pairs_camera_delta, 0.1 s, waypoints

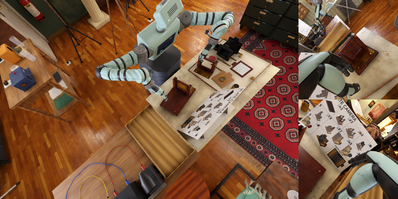R 72 -25 871, 20 40 89, 76 52 -40, 81, tips 13 -10 103, 18 89 104, 3 90 105. L 391 -296 958, 20 41 89, 67 -72 18, 26, tips 13 -20 104, 20 -58 106, 5 -59 105. Base. Camera 1037, -20 -40 -89

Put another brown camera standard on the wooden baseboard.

R: position x=+0 y=+1 z=+0 rotation rx=+0.0 ry=-0.1 rz=+0.3 | L: position x=+55 y=-38 z=+27 rotation rx=+0.6 ry=+0.1 rz=-0.2 grip=-1 thumb thumb_x=+1 thumb_y=+1 thumb_z=+0 index index_x=+0 index_y=+1 index_z=-1 middle middle_x=+0 middle_y=+0 middle_z=+0 | base forward=+0 left=-1 turn_left=+0.0
